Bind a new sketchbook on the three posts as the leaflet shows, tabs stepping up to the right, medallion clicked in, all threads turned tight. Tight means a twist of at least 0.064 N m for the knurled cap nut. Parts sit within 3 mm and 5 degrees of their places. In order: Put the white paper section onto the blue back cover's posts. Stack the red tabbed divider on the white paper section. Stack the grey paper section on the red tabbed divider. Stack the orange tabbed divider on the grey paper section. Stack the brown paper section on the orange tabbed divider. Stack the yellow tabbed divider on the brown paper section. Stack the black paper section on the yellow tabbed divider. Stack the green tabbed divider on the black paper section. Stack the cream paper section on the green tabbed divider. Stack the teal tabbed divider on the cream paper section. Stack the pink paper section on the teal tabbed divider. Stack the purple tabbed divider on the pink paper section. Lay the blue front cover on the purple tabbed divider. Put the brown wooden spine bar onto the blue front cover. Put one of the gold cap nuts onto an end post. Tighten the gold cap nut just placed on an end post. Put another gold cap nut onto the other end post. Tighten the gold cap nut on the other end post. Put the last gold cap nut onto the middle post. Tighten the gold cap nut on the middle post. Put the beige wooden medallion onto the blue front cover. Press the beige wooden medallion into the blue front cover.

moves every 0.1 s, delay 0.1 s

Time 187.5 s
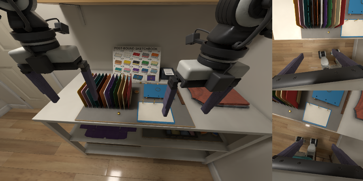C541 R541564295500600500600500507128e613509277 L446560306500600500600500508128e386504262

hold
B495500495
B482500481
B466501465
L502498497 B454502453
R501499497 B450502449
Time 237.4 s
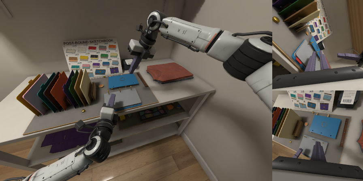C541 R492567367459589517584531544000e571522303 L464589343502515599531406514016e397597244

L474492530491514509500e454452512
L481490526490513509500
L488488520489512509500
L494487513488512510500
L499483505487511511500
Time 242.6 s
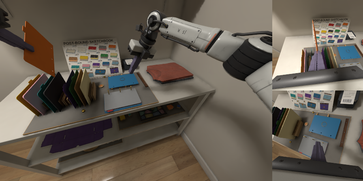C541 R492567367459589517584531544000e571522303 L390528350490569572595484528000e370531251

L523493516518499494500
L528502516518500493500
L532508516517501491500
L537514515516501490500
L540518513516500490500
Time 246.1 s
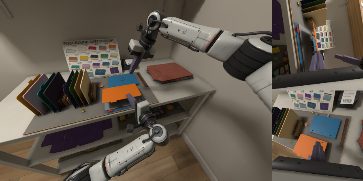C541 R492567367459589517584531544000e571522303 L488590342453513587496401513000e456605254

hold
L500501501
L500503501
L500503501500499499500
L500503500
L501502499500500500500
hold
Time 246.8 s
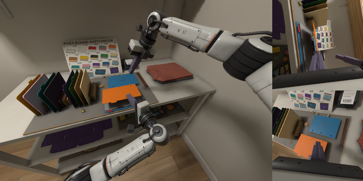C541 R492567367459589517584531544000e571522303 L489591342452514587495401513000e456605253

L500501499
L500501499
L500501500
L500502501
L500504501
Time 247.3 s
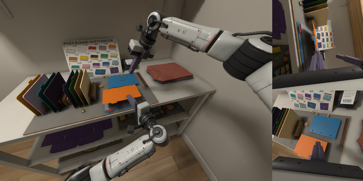C541 R492567367459589517584531544000e571522303 L489592342452514587495401513000e456605253

L500505501
hold
L500502500
hold
hold
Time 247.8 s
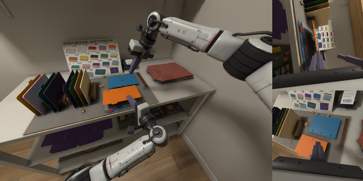C541 R492567367459589517584531544000e571522303 L489593342452514587495401513000e456606253

L500504500
L500509500
L500512500
L500511500500500500516
L500507500
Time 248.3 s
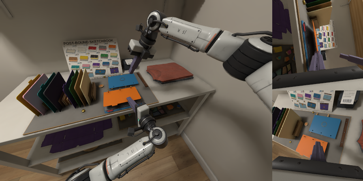C541 R492567367459589517584531544000e571522303 L489598342452514587495401513000e455606251

hold
hold
hold
hold
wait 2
L503499495e498498504
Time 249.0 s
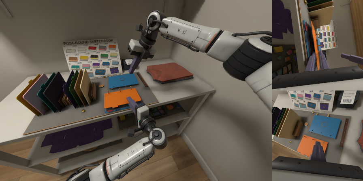C541 R492567367459589517584531544000e571522303 L489598342452514587495401513017e455607251

L506499488e499498504
L508499485e500499503
L508500484e500498504
L506499485e500499502
L503497487
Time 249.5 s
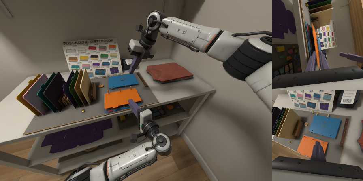C541 R492567367459589517584531544000e571522303 L492598335452514587496401513017e455606253

L499492490e502503493
L496488493500501501500e498504492
L491487495499507503500e484509486
L487488496499514506500e469514478
L482490498499517508500e457513477
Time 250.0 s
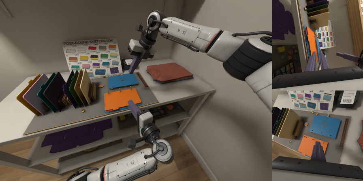C541 R492567367459589517584531544000e571522303 L490593331459514590499401515017e448610246

L479491501499517508500
L476494507499517508500
L474497513498517508500
L474499519497517508500
L475499524496516508500e439476508
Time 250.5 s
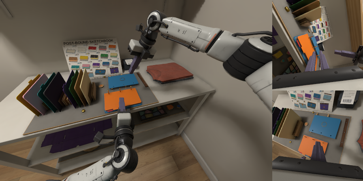C541 R492567367459589517584531544000e571522303 L477590334488513598519403515017e417608243

L478499529495516508500e444469513
L482497532493516509500e452465517
L487494533491515509500e463463522
L492492535490514509500e473462527
L497493535489513509500e482462531
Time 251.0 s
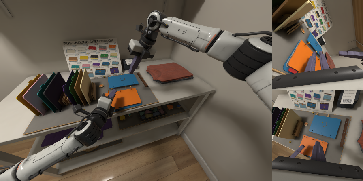C541 R492567367459589517584531544000e571522303 L467588351514526596540410518017e394589253

L500493534489512510500e490462533
L502493531488511510500e498463534
L502491526487509510500e503464533
L499489519486509511500
L494487512486509511500
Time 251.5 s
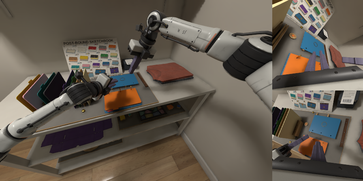C541 R492567367459589517584531544000e571522303 L467583368525549583560425526017e392569271

L485485503486508511500
L476483496486507512500
L467480489486507512500
L463478483486506512500
L459478479486506512500
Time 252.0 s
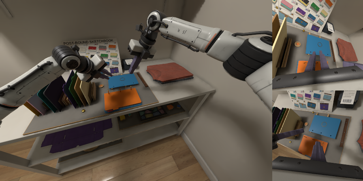C541 R491567367459589517584531544000e571522303 L455573367522574564579448533017e390551276

L458479478486506512500e493470499
L458482477485505512500e493470497
L458485476485504512500e496472499
L461490477485505512500
L465496479485505512500
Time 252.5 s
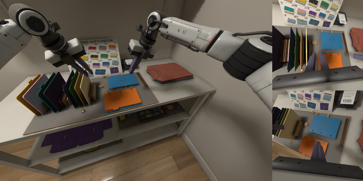C541 R492567367459589517584531544000e571522303 L432562355509591540591476534017e387537275

L471501483486505513500e505480504
L477503486487505512500e505477503
L487502492492502507500e504484502
L496501497497500503500
hold
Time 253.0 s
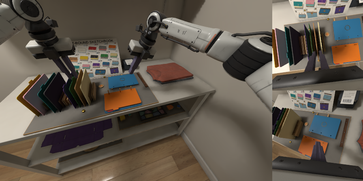C541 R492567367459589517584531544000e571522303 L420563347495598520595499530017e389529276

L500500501500500500500
hold
hold
L498516507
L496530514
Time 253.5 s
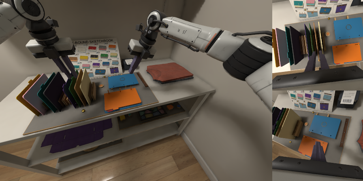C541 R492567367459589517584531544000e571522303 L420563348494598520595499530017e389530276

L495535514
L497529508
L499517503
hold
hold
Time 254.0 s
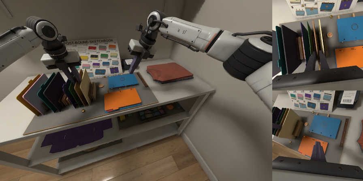C541 R492567367459589517584531544000e571522303 L419577352494598519595500530017e389535277

L500500500500500500484
hold
hold
hold
hold
hold
